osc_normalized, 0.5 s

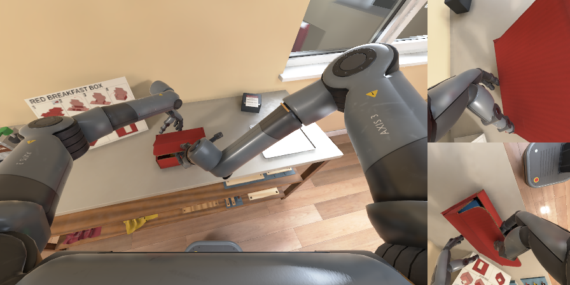R 488 127 174, 75 62 -23, -24 -6 -97, 0, tips 17 44 120, 24 57 123, 6 58 122, -14 58 121. L 649 220 102, -27 46 -85, -61 60 52, 88, tips 17 5 124, 28 -99 125, 6 -99 125, -17 -99 121. Base. Head 0 52. Camera 125 0 668, 62 0 -79, 0 -100 0

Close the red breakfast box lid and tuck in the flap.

[0.015, -0.001, 0.000, 0.052, -0.178, 0.010, 1.00, 0.000, 0.000, 0.000, 0.000, 0.000, 0.000, 0.000, 0.000, 0.000, -0.005, 0.007, 0.008, 0.000, 0.000, 0.000, 0.000, 0.000, 0.000, -0.83, 0.000, 0.000, 0.000, 0.000, 0.000, 0.000, 0.000, 0.000, 0.000, 0.000, 0.000, 0.000, 0.000, 0.000, 0.000, 0.000, 0.000]
